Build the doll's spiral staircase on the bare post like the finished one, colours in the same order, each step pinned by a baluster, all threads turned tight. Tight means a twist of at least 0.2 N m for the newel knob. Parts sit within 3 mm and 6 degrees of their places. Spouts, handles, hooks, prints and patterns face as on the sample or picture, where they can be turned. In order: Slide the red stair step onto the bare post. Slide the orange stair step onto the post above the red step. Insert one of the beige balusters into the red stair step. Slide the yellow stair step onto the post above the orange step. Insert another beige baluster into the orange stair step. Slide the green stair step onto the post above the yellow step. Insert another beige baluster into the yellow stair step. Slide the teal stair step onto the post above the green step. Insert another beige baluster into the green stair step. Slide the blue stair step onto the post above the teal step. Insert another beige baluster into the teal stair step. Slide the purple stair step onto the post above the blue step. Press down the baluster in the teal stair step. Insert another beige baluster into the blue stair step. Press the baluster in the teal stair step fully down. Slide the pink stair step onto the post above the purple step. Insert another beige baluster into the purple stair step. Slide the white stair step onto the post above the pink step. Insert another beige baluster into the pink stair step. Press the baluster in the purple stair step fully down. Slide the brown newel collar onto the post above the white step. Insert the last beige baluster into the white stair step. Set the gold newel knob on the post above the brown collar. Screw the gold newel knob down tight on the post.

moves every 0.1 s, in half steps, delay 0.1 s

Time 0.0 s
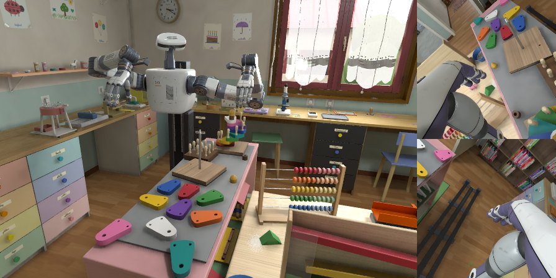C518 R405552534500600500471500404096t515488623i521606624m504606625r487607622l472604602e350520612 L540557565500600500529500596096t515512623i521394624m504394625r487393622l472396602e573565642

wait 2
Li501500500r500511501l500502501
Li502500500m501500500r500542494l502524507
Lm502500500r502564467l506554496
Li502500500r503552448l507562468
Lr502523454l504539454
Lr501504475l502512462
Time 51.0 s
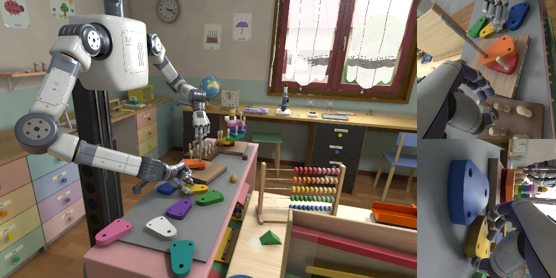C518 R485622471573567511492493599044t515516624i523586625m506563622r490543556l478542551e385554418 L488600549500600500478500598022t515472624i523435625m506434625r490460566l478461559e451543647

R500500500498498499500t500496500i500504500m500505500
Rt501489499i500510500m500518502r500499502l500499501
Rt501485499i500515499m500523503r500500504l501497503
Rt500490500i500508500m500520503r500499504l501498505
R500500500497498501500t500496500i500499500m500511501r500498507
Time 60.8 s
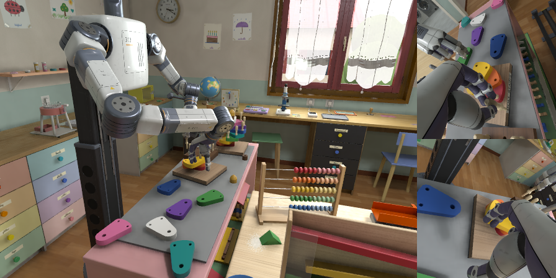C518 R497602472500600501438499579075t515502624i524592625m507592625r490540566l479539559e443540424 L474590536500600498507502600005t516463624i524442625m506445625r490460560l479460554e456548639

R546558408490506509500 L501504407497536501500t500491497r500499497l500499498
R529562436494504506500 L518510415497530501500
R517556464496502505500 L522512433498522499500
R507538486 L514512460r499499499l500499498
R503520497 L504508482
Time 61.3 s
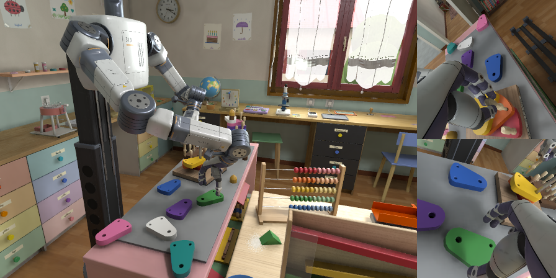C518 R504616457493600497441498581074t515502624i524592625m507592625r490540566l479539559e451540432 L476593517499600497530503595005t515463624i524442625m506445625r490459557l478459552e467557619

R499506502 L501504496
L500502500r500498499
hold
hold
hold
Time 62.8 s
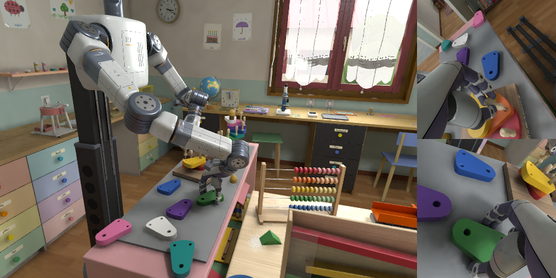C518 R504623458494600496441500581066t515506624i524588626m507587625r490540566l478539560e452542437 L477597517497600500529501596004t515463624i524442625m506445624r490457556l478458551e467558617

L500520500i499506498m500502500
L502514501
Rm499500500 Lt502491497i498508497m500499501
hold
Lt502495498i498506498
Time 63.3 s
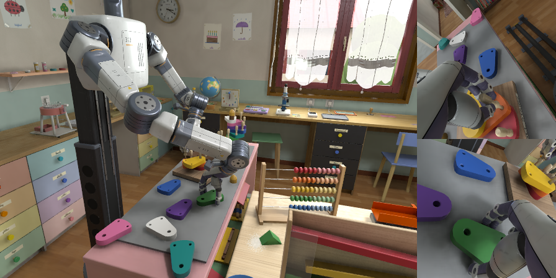C518 R504623457494600496441500581067t515506624i524588626m506588625r490540566l479539560e452542437 L477601517497600500529501596000t514460623i524443624m506447624r490457556l478458551e467559617

Lt502498500i499505499
hold
Rt500506500i500496500m500495500 Lt501498499i500503499
Lt500499499i500500499
Ri500496500 Lt500501499i500497500m500498500
R500502500500502500500t500505500i500496500m500495500 L500500500500498500500t500503500i500495500m500495500
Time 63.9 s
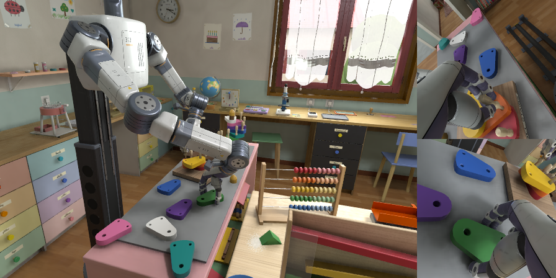C518 R504623458494600496441500581059t515511624i524584626m506584625r490540566l479539560e452542437 L477600517497600500529501596002t514462623i524443624m506447624r490457556l478458551e467559617

Rt500504500i500496500m500495500 L500486500t500507500i500492500m500489500r500501502l500501501
Rt500499500i500495500 L500464500t500508501i500492500m500490501r500504504l501503503
R501502498498502499500i500495500m500501500 L499446496501500498500t501506501i500495501r500501505l500501504
Rt500499500i500495500m500501500 L495444490i500500501r500501503l500501503
Rt500507500i500498500m500497500 L492458480501500498500t501502501r500499505l501501506
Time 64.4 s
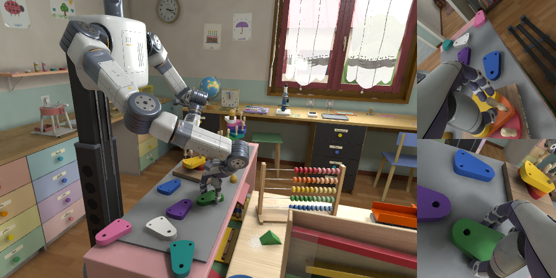C518 R504623458494600496442500581056t515510624i524579626m506583625r490540566l479539560e452542436 L477593516498600500528500596020t515470624i524433625m506435625r490459560l478460554e469558616

Rt501521498i499493499m500490499r500500498l500500498 L489486471499500496500e500512470
Rt502533494i498487498m499483497r500500497 L489510473
Rt503535492i498483497m499482496l501500497 L494524487r500500502
Rt503534491i498480496m499481495r500500497 L499532502
R502500501t503534491r500500497l501501497 L500542511r500501501
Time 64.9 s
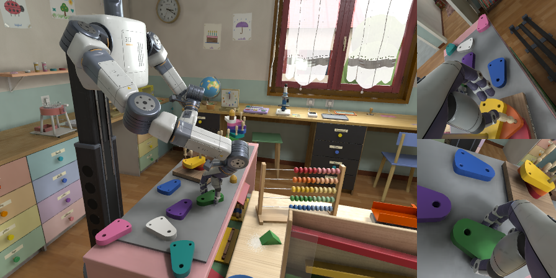C518 R504623457494600496442500582051t515515624i523579626m506582625r490540563l479539557e452542436 L475592511500600500528500596021t515471624i524435626m506435625r490459565l479461559e468560612

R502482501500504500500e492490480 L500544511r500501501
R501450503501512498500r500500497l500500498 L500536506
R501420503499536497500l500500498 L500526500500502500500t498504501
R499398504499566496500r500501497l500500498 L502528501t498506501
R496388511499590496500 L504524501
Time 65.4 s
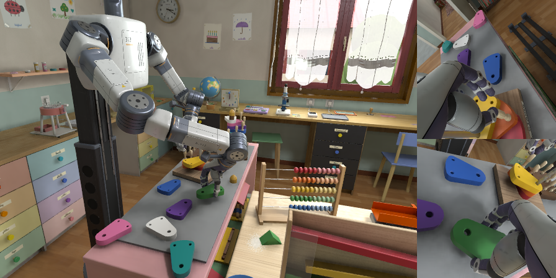C518 R504612458495600496457502590050t515515625i523578626m506582625r490540559l479540554e443539423 L475598512500600500529500596018t516468624i524435626m506435625r490460566l479461559e467560613

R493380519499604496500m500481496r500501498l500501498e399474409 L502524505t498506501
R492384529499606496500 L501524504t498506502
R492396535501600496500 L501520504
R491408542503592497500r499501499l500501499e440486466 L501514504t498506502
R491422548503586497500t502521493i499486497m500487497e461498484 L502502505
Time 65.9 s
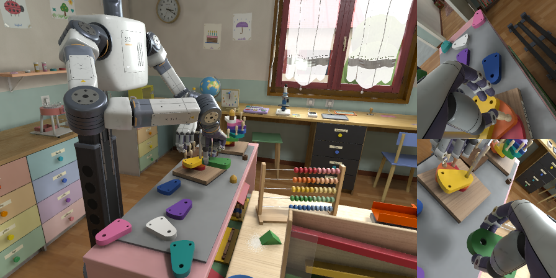C518 R502583464497600498542503591008t517541619i522562623m506566622r490541557l478541551e422533406 L475598513501600500529500596020t515470624i524435626m506435625r490460566l479461559e467560613

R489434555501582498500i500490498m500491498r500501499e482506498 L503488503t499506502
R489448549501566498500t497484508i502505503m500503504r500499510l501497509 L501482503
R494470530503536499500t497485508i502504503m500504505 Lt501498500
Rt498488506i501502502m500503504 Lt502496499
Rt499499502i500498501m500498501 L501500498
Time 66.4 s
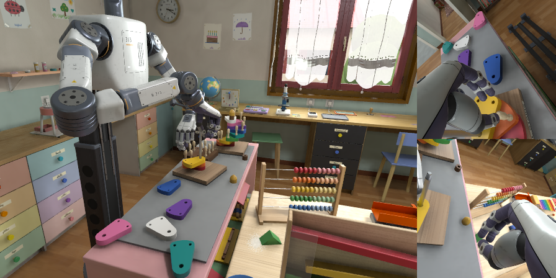C518 R499570475499600500582501557010t515537623i524562625m506562625r490540565l479539559e420535406 L475595513500600500529500596025t514475625i524435626m506435625r490460566l479461559e467560614

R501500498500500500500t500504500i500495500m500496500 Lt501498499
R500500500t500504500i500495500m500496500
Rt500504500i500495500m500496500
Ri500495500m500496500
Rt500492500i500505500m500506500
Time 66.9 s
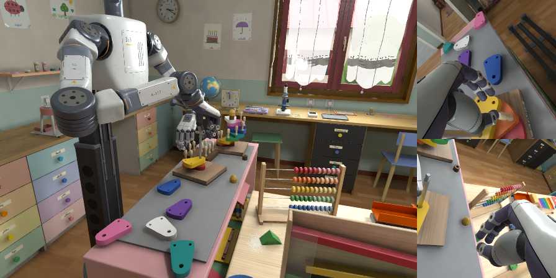C518 R499570475499600500582501557001t515540624i524555625m506557625r490540566l479539560e420535406 L475595513500600500529500596021t515472624i524435626m506435625r490460566l479461559e467560614

R506500496500502500500t500478500i500520500m500519500
R512498491500504500500t500467500i500527500m500528500
R529492479500512500500t500470500i500530500m500525501
R549486464500520500500m500517500
R571478449500530500500
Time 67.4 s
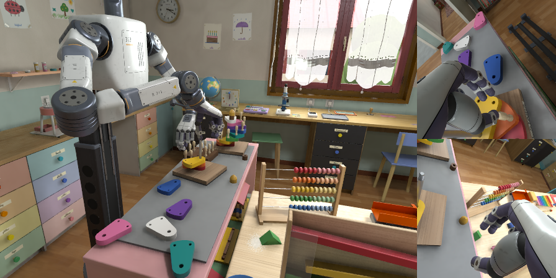C518 R503569472499600500585501552062t515508625i524585626m506585626r490540566l479539560e422534406 L475595513500600500529500596021t515472624i524435626m506435625r490460566l479461559e467560614

R588474438500536500500
R594474434498538499500
R595474430498540499500
R595472430499540497500
R595472430499540497500
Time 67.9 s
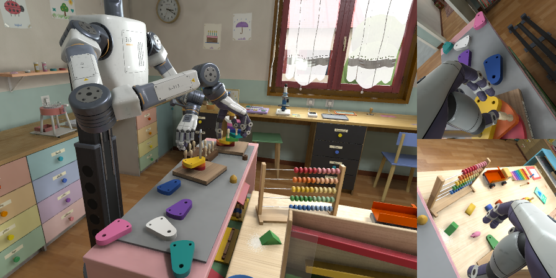C518 R526563455499600501598501522072t515503624i524590626m506590625r490540566l479539560e434532411 L475595513500600500529500596021t515472624i524435626m506435625r490460566l479461559e467560614

R597472431498540499500
R597472431498540499500
R595472432498540499500
R592472433499538497500
R580476444499534497500
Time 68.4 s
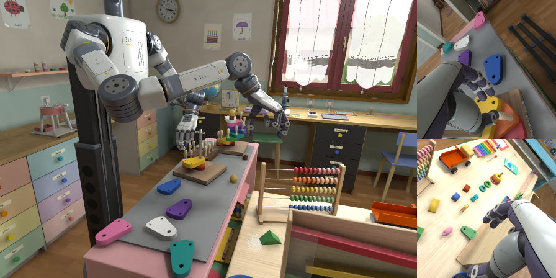C518 R550556438499600501599501487072t515503624i524590626m506590625r490540566l479539560e451525420 L475595513500600500529500596021t515472624i524435626m506435625r490460566l479461559e467560614

R563482455499526497500e549464530
R541488470498518499500
R521494484
R508498494
hold
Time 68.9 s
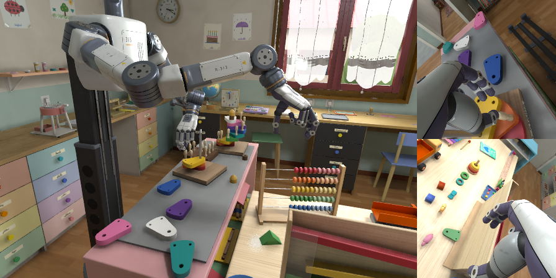C518 R562552430499600501596501471072t515503624i524590626m506590625r490540566l479539560e459520425 L475595513500600500529500596021t515472624i524435626m506435625r490460566l479461559e467560614

hold
hold
L500496500
L499492502
L500482513500498500500
L501474528500494500500
